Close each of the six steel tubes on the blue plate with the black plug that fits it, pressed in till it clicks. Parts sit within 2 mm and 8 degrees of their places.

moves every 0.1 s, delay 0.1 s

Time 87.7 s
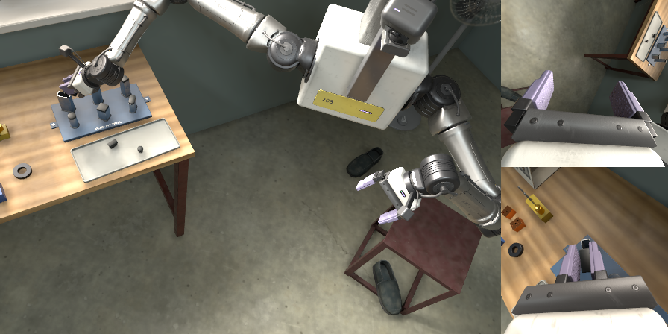C558 R399765467422562509511500599018e479691513 L618720363444583495436461566094e713726364

R482502502
R487503501
R493506501
R498508500
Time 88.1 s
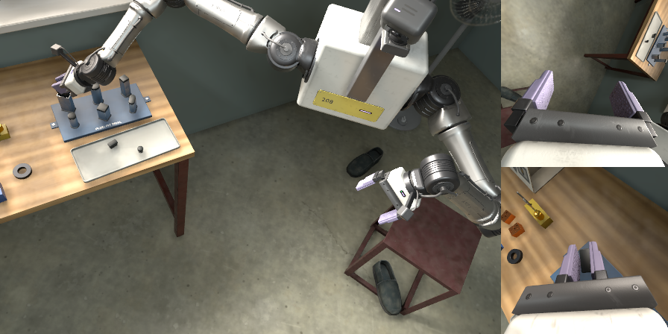C558 R392766467422562509511500599018e478693511 L618720363444583495436461566094e713726364

R500508500
R500508500
R501509500
R500510500
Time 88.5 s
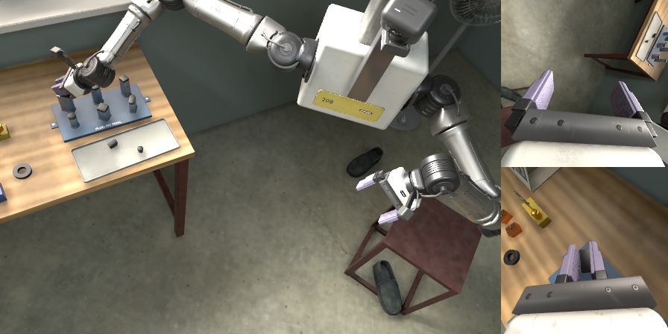C558 R392769467422562509511500599018e477695509 L618720363444583495436461566094e713726364

R500505500
R500502500
hold
hold
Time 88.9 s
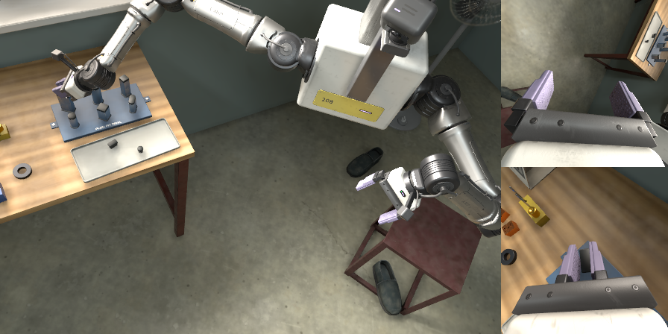C558 R392771467422561509511500599018e477695509 L618720363444583495436461566094e713726364

R502507500500499499500
R504512499
R506516499501500498500
R507519499
hold
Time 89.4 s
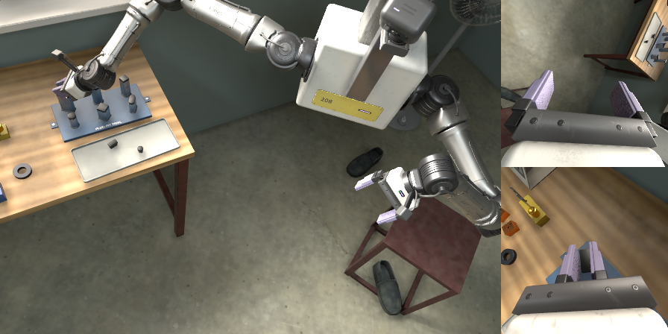C558 R392771467421561509511500599018e477695509 L617720363444583495436460566094e713726364

R507518499500499497500
R504512499500499498500
R502506500
R501502500500500499500e500503501
